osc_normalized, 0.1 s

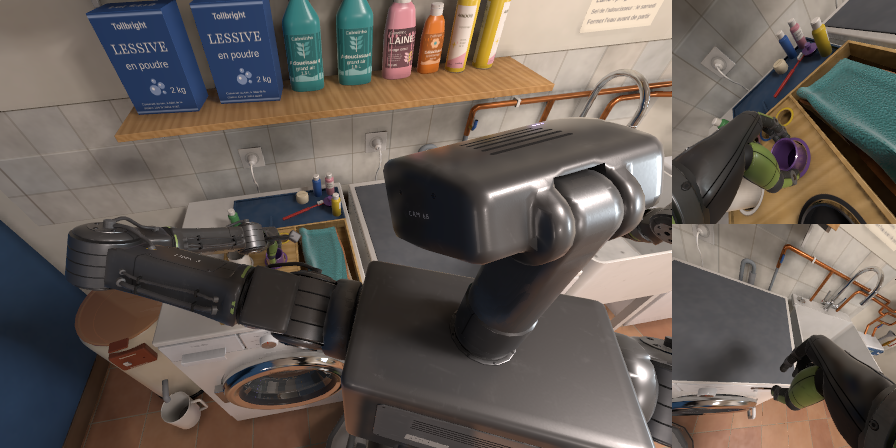R 426 -286 213, 0 18 -98, 100 1 1, 13, tips 15 27 125, 15 67 126, 6 44 74, -9 40 66, -21 39 60. L 348 462 56, 0 -1 -100, -95 -31 0, 45, tips 15 -16 124, 24 -76 125, 7 -77 125, -10 -42 56, -22 -41 51. Base. Camera -166 101 788, 67 21 -72, 26 -96 -5

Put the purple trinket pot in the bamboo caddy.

[0.000, 0.000, 0.000, 0.000, 0.000, 0.000, 0.74, 0.000, 0.000, 0.000, 0.000, 0.000, 0.000, 0.000, 0.000, 0.000, 0.000, 0.000, 0.000, 0.000, 0.000, 0.000, 0.000, 0.000, 0.000, 0.000, 0.000, 0.000, -0.06, 0.001, 0.017, 0.000, 0.001, -0.014, -0.001, 0.000, -0.014, 0.000, 0.000, 0.000, 0.000, 0.000, 0.000, 0.000, 0.000, 0.000, 0.000]
